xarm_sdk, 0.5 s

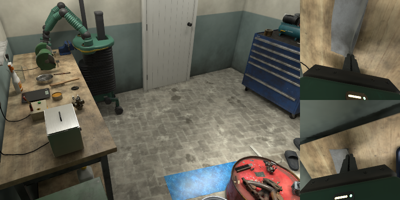R 533 -155 667, 27 5 -96, -96 -1 -27, 2. L 530 49 667, 26 15 -95, -96 -2 -27, 2. Base. Camera 348 2728 1621, -32 -77 -55, -92 39 0
right.set_servo_cartesian([532.8, -154.5, 667.1, -164.4, 2.7, -88.7])
right.set_gripper_position(18)
left.set_servo_cartesian([529.8, 48.5, 667.0, -164.4, 8.1, -86.4])
left.set_gripper_position(19)
base.move(0.0, 0.0, 0.0)

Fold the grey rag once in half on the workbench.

right.set_servo_cartesian([519.9, -155.2, 647.2, -164.5, 2.7, -88.7])
right.set_gripper_position(24)
left.set_servo_cartesian([517.3, 47.8, 647.0, -164.4, 8.1, -86.4])
left.set_gripper_position(24)
base.move(0.0, -0.2, 0.0)
